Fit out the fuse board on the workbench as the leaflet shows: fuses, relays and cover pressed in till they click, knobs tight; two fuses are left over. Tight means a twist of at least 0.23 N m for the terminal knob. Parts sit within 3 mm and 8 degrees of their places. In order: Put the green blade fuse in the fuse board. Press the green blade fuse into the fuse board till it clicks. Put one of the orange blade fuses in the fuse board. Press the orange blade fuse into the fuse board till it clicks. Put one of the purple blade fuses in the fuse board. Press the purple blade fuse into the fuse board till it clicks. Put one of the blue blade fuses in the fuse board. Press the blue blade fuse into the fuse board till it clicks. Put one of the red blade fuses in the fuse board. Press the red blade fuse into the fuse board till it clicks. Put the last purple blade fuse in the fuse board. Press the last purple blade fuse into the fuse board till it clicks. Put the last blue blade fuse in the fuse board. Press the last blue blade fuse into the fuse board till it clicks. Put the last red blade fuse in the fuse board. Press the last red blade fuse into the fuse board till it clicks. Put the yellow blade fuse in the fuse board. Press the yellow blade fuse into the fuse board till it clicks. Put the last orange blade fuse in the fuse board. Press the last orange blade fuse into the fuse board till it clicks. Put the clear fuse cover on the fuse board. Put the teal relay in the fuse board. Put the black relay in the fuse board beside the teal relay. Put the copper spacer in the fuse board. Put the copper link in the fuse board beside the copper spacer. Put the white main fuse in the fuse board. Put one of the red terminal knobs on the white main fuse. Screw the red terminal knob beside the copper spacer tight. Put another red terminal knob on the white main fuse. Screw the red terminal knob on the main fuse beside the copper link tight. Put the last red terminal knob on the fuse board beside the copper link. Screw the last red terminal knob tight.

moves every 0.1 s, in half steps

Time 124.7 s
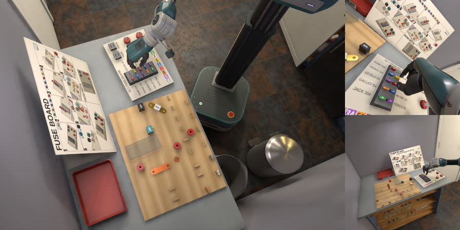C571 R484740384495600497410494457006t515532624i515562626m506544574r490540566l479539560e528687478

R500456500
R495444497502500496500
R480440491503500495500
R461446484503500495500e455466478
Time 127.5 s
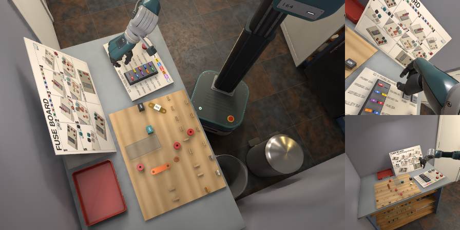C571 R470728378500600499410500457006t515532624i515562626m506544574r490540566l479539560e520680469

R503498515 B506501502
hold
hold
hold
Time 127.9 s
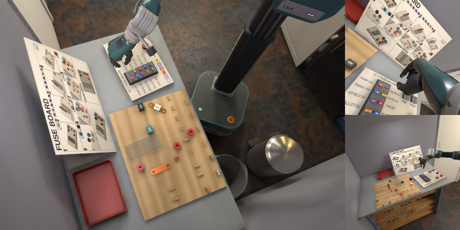C571 R470728378500600500410500457006t515532624i515562626m506544574r490540566l479539560e521680468

R503498502
hold
hold
hold
R511500488
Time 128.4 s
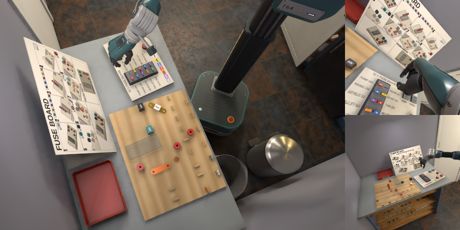C571 R470728378500600500410500457006t515532624i515562626m506544574r490540566l479539560e521680468

R521500475
R533500457497500501500
R546500443
R557502427496500500500
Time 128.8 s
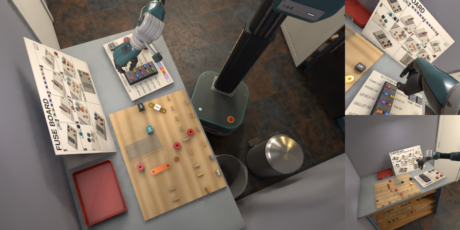C571 R477729370500600499410499457006t515532624i515562626m506544574r490540566l479539560e519682463

R566502415496502500500e476522436
R571502409496502500500
R571502407494500499500
R572504408495500497500
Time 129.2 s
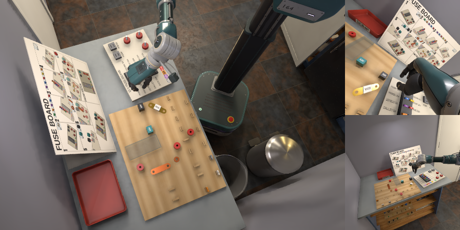C571 R490730352500600495409498458006t515532624i515562626m506544574r490540566l479539560e516689448

R573502410494500499500
R574502409494500499500
R573502410494502499500
R571502409496502500500
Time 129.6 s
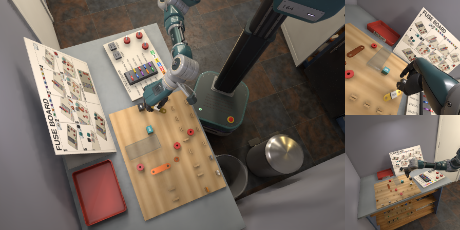C571 R505731332501600492409498459006t515532624i515562626m506544574r490540566l479539560e521701427

R573502410496500500500
R573502410494500499500e538522411
R573502410494500499500e540516412
R570502411494500499500e544512413
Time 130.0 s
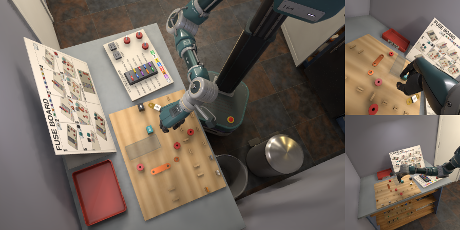C571 R520732313502599489408497460006t515532624i515562626m506544574r490540566l479539560e530706407

R572502412494502499500e551510414
R572502412493502501500e552502415
R573502410
R573502410496500500500
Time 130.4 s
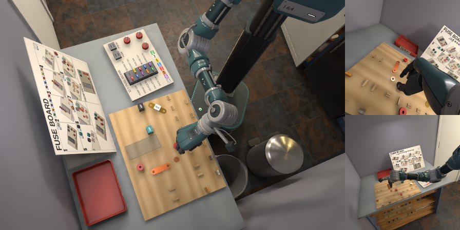C571 R535733293502599485408496461006t515532624i515562626m506544574r490540566l479539560e541707389

R572502412494500499500
R569502413493500501500
R568506415493502501500
R560520426
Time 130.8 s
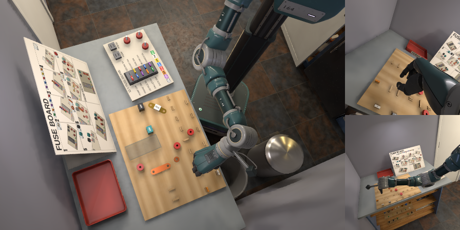C571 R550735274503598482408495462006t515532624i515562626m506544574r490540566l479539560e554703373

R548534442496500500500
R527546467496500500500
R511552488496500500500e511498492
R503544499
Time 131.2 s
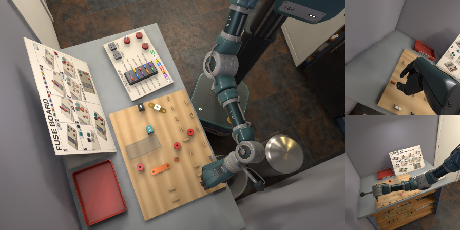C571 R556744265503598480408495462006t515532624i515562626m506544574r490540566l479539560e561701367

R501530503
R503516502498500499500
hold
hold
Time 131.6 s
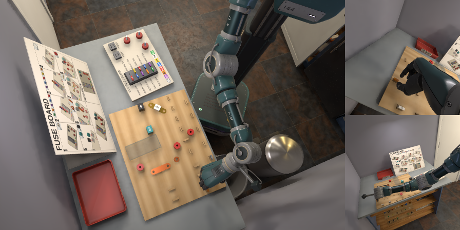C571 R556749265503598479408495462006t515532624i515562626m506544574r490540566l479539560e562701367

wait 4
R501498503
hold
hold
hold
R503508495
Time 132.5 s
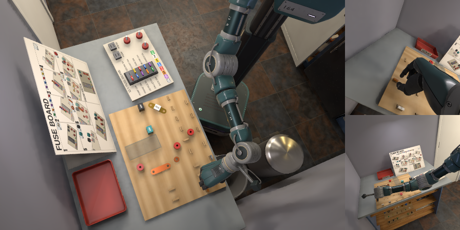C571 R556749265503598479408495462006t515532624i515562626m506544574r490540566l479539560e561701367

R503518490
R503520490499502502500
R504516493
R504508497
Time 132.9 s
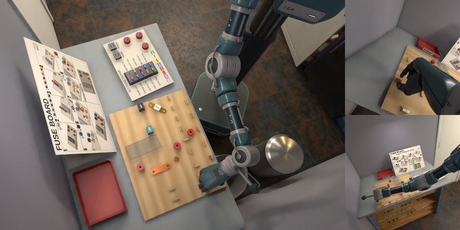C571 R556753263503598479407495463006t515532624i515562626m506544574r490540566l479539560e564700365

hold
hold
Rt500502501i500496500
Rt500504500i501494500
Rt500505500i501494500
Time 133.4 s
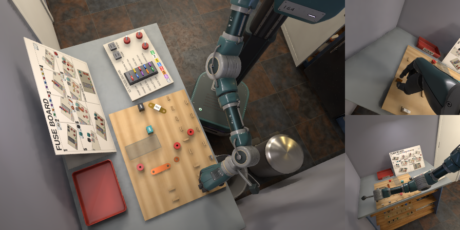C571 R556753263503598479407494463003t515533625i516559626m506544574r490540566l479539560e564700365

Rt500505500i501494500
Rt500504500i501494499
Rt500505500i500497499
R503496502t500505500i500499500
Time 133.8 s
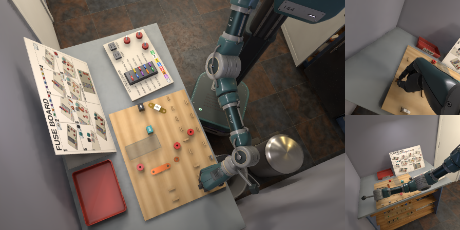C571 R556753263503598479407494463000t515538625i517554626m506544574r490540566l479539560e564700365

R503486502t500503499i501495499
R503470502t500506497i501489496m500500498r500500498l500501498
R500448504t500508497i501488496m500500497r500500497l500500497
R496434511i502490497m500500497r500500497l501500497
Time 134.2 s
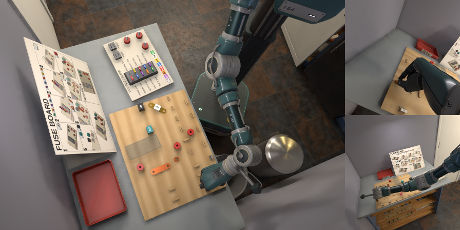C571 R556747263503598479407494463000t515540624i517551625m506544572r490540564l479539558e563700365

R481432533t501509497m500500497r500500497l501501497
R465442558501498498500m500500497r500500497l501501498e448518540
R449464579t501507498i501494498m500500497r500500497l500500498e434524561
R440488590i500495498m500500497r500501498l500501498e427524574
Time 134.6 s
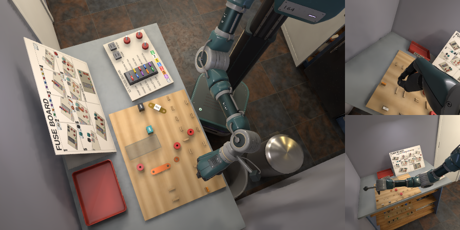C571 R549735274503598478408495462000t515540624i518550625m506544568r490540560l479540555e553704374

R437500596t500506499i499497499l500501499e431522583
R437502596t500504499i500499500m500500501r500501501l500500501e438516587
R438502594t500504499i500501500m500500504r500500503l500499503
R438504594t501506498i501497499r500500504l500499503
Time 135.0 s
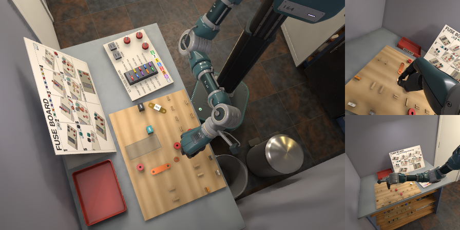C571 R535735293503598478408494462000t515539625i517551625m506544569r490541561l479540555e539708393

R438502594503498499500t500505498r500500502
R438502594t500503499i500500499m500500501r500500501
R438500594m500500502r500500501l501500501e447482599
R438502594e448472601
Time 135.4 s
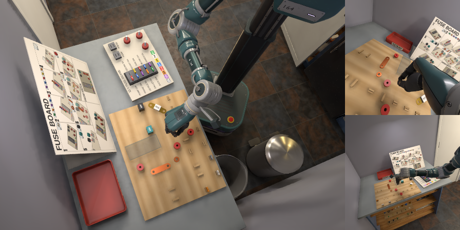C571 R522735313503598479408495461000t515539625i517550625m506544571r490541563l479540557e529706413

R438500594i500501500r500500501l500500501
R438502594t500503499r500500501
R437502596501498498500m500500501l500499501
R437502596
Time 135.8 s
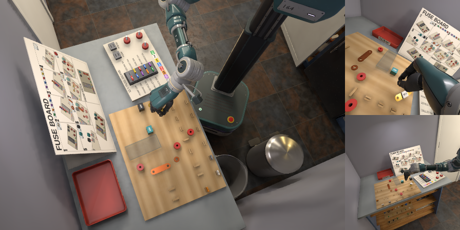C571 R508735333504598479408495461000t515538625i517550625m506544573r491541564l479539558e520698436

R437500596t500504499
R438500594e474422596
R438500594
R438500594
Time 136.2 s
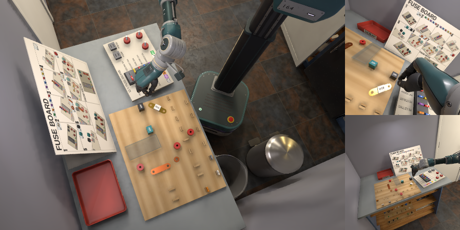C571 R494735353504598479409495460000t515538625i517550625m506544573r491541565l479539559e515682456

R439500592t500503499
R442502591502500501500
R446504584
R452508574
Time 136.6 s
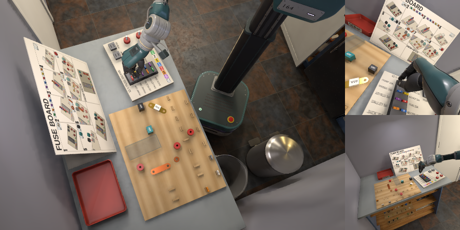C571 R482735371504598479409495459000t514538625i517550625m506544573r491541565l479539559e519672472

R465520554500500500500t500504499e526496531
R478530536e519506515
R490530517e510510503
R500526504502500501500e504510497
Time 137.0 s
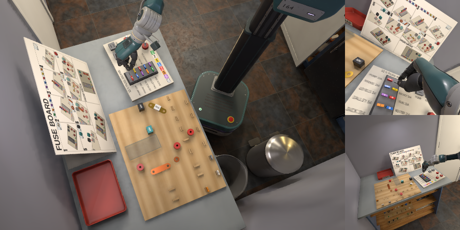C571 R476740380505598479409495459000t514538625i517550625m506544573r491541565l479539559e523672477

R503516499t500503499e500508496
Re499502497
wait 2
Rt500504499
Rm500500499
hold
Rt500503499
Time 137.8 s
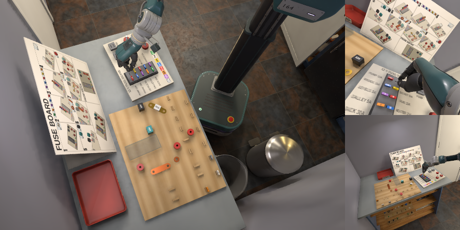C571 R476742380504598479409495459000t514538625i517550625m506544572r491541565l479539558e523673476

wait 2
Rt500504499
hold
Rl500501499
Rt500503499
hold
R501504498500506500500
R498516495500520500500
R498518495500522500500t500504499
